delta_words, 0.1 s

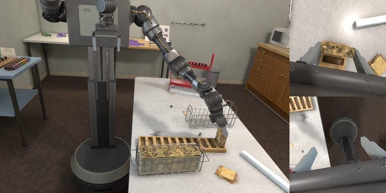R -181 256 1049, 0 100 0, -99 0 -16, 110. L 478 629 915, 47 88 2, 5 0 -100, 77. Base. Camera 750, 3 44 90, 100 -7 0

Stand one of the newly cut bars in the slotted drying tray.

R right 0 L down 2 close 11
